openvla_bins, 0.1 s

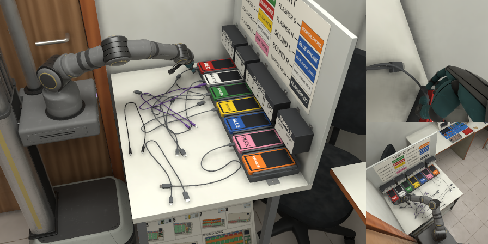R 48 -234 1705, 48 54 69, -18 -71 68, 9, tips 14 24 90, 15 55 92, 5 37 56. Base. Camera 1760, -1 -76 -65

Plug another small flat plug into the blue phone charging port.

127 123 124 128 128 128 29 128 128 128 128 128 128 128 128 129 128 128 128
